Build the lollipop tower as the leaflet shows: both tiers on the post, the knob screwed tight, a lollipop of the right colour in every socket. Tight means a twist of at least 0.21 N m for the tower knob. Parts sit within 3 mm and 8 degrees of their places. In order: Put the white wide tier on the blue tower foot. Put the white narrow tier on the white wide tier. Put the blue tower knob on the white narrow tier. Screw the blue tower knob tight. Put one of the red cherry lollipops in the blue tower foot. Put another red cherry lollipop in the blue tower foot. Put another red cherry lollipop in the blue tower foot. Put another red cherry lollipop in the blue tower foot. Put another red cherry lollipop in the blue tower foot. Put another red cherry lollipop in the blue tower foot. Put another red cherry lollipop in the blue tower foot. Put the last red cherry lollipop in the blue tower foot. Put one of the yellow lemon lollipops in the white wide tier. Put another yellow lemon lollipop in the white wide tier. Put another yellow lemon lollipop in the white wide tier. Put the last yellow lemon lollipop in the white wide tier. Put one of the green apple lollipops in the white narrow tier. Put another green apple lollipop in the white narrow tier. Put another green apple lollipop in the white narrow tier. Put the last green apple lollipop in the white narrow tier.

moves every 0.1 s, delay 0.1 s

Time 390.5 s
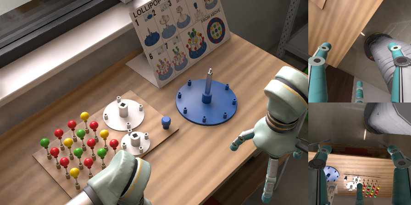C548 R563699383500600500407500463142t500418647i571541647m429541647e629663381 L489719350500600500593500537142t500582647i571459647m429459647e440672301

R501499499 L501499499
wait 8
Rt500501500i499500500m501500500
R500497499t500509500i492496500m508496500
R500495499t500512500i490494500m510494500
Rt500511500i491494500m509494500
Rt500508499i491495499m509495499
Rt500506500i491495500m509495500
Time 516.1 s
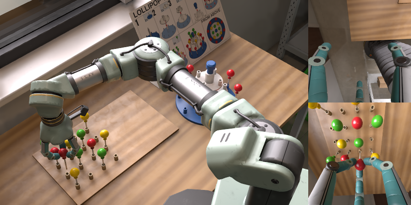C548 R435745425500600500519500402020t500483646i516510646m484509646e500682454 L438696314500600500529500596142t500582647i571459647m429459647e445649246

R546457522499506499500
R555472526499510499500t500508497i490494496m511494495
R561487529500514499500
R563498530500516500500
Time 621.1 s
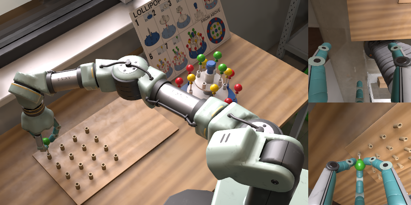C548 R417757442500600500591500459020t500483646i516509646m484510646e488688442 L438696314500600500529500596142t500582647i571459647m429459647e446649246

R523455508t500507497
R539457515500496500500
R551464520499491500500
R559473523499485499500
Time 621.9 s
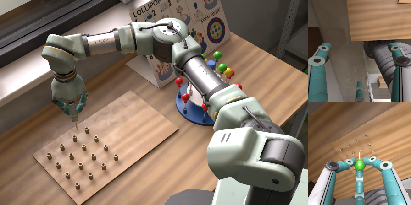C548 R443735453500600500598500481020t500483646i516509646m484509646e514674462 L438696315500600500529500596142t500582647i571459647m429459647e446650246

R562490524500476500500
R562490524500476500500
R561490523500476499500
R561490523500476499500
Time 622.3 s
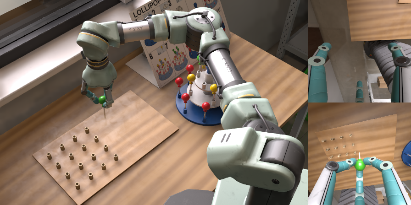C548 R464732463499600500599501510020t500483646i516509646m484509646e535672470 L438696315500600500529500596142t500582647i571459647m429459647e446650246

R561490523500476499500
R561490523500476499500
R561490523500476499500
R561490523500476499500
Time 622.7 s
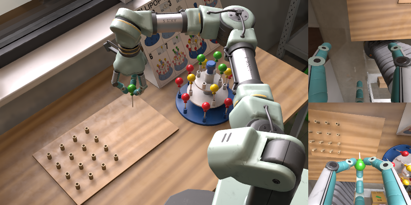C548 R485729472500600500592500538020t500483646i516509646m484509646e556674473 L438696315500600500529500596142t500582647i571459647m429459647e445650246

R561490523500476499500
R561490522500476500500
R560490522500476500500
R561490523500476499500
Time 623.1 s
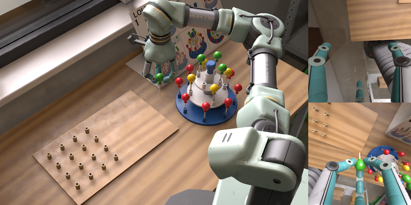C548 R506726481500600500578500563020t500483646i516509646m484509646e575680472 L438696315500600500529500596142t500582647i571459647m429459647e445650246

R562491524500477499500
R562493524500481499500e538508485
R560495523500486499500e537500484
R548499517501492499500e530493486
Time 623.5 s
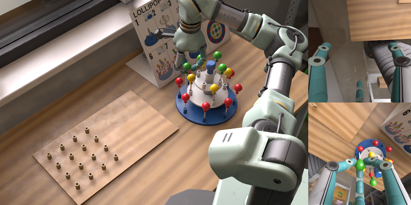C548 R527724490499600499558501581020t500483646i516509646m484509646e591686467 L438696315500600500529500596142t500582647i571459647m429459647e445650246

R533503512e520494490
R516503505
R506502502
hold
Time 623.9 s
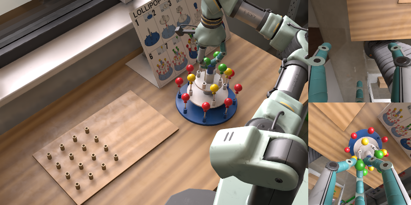C548 R540724496500600500552500585020t500483646i516509646m484509646e600684463 L438696315500600500529500596142t500582647i571459647m429459647e445649246

hold
hold
hold
hold
hold
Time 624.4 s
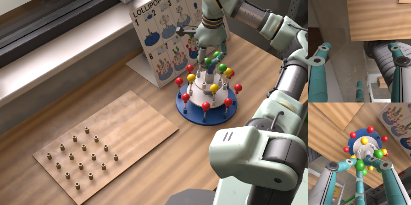C548 R541725496500600500552500585020t500483646i516509646m484509646e600684463 L438696315500600500529500596142t500582647i571459647m429459647e445649246

R499498498
Ri490496496m509493495
hold
hold
hold
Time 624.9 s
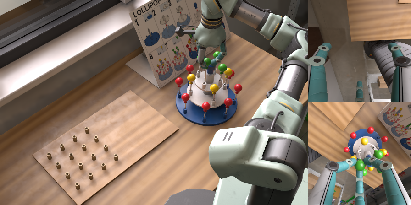C548 R540725496500600500552500585020t500483646i516509646m484509646e600684463 L438696315500600500529500596142t500582647i571459647m429459647e445649246

R500502498499500501500
R500507499
R500512499
R501514500
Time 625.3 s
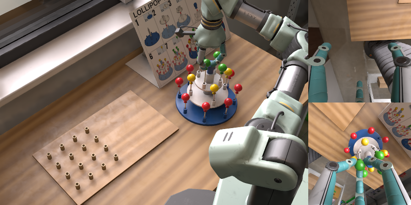C548 R540727496500600499552501585020t500483646i516509646m484509646e600685463 L438696315500600500529500596142t500582647i571459647m429459647e445649246

R501515499
R500514499t500506498i493496497m507495497
R500510499t500502499i498499499m502498499
Rt500499500i501500500m499500500
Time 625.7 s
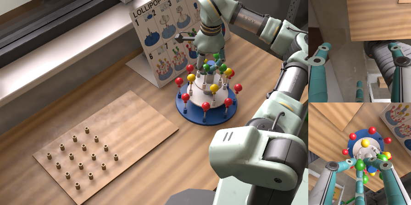C548 R540732496500600499552501585020t500483646i516509646m484509646e600686462 L438696315500600500529500596142t500582647i571459647m429459647e445649246

R501500499t500498500i502501500m498501500
Rt500497500i503502500m497502500
Rt500496500i503502500m497502500
Rt500495500i504502500m496502500
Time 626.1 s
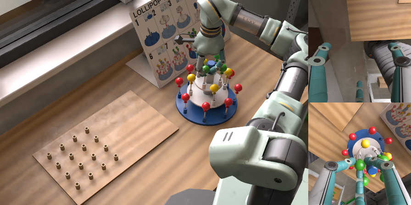C548 R540733496499600499552501585026t500480646i519511646m481511646e601687462 L438696315500600500529500596142t500582647i571459647m429459647e445649246

Rt500496500i503502500m497502500
Rt500497500
R501493499
R501483499501500500500
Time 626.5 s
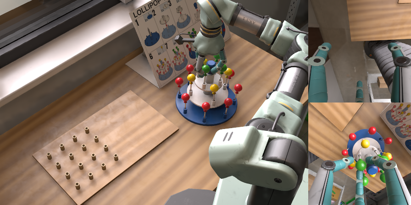C548 R540733496499600499552501585034t500475646i522513646m478513646e601687462 L438696315500600500529500596142t500582647i571459647m429459647e445649246

R495474495
R486471487
R474470478t500491500i508504500m492505500
R462469469t500483500i515508500m485509500
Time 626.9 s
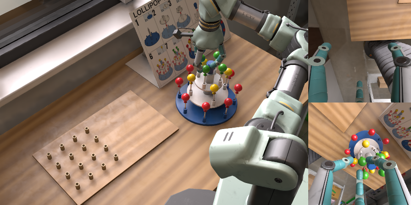C548 R537725494499600500552500585036t500474646i522513646m478513646e599684463 L438696315500600500529500596142t500582647i571459647m429459647e445649246

R455468463i514508500
R451468460t500491500
R452470460
R454472461
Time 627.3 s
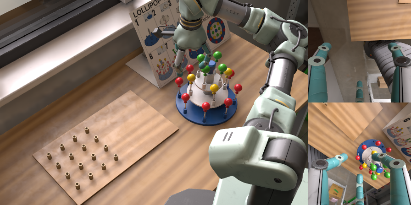C548 R522715482500600500552500585068t500458647i537521646m464521647e589681468 L438696315500600500529500596142t500582647i571459647m429459647e445649246

R462477468
R475483478
R487490488
hold
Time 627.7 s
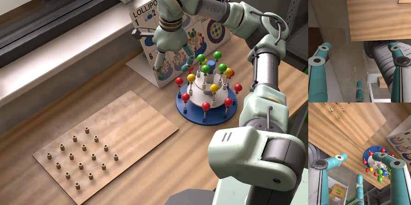C548 R510708471500600500552500585070t500457647i537521646m463522646e575678472 L438696315500600500529500596142t500582647i571459647m429459647e445649246

R499497497
hold
hold
hold
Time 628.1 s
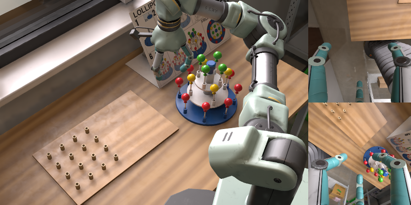C548 R509707471500600500552500585070t500457647i537521646m463522646e573677472 L438696315500600500529500596142t500582647i571459647m429459647e445649246

hold
hold
hold
hold
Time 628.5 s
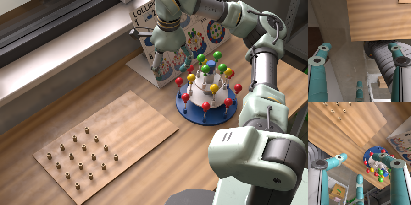C548 R509707471500600500552500585070t500457647i537521646m463522646e573677472 L438696315500600500529500596142t500582647i571459647m429459647e445649246

hold
hold
hold
hold
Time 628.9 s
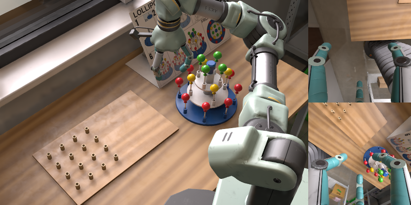C548 R509707471500600500552500585070t500457647i537521646m463522646e573677472 L438696315500600500529500596142t500582647i571459647m429459647e445649246

done
